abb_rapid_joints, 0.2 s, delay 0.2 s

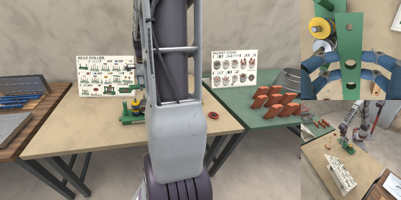R joints 45 18 108 -1 53 -3, 656 -353 171, 0 -1 -100, 75 -66 0, 30, tips 19 -24 129, 18 23 129, -18 23 130, -18 -23 130. Torso joints 344. Head -56 37. Camera 283 118 530, 45 -66 -60, -82 -57 0
MoveAbsJ [44.8,18.4,108.1,-0.6,53.2,-2.8], vmax, fine, tool0;
g_MoveTo 30.4;
Set_thumb [19.0,-23.8,129.4];
Set_index [18.4,22.6,129.4];
Set_middle [-18.4,22.5,129.9];
Set_ring [-18.4,-23.5,130.0];
Set_torso [344.0];
Set_head [-55.5,37.0];

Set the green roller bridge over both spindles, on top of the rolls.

MoveAbsJ [38.7,9.9,117.6,-0.3,52.6,8.1], vmax, fine, tool0;
g_MoveTo 15.5;
Set_thumb [18.7,-13.2,124.4];
Set_index [18.4,3.8,120.1];
Set_middle [-18.4,3.2,119.6];
Set_ring [-18.4,-3.3,119.7];
Set_head [-55.4,37.0];
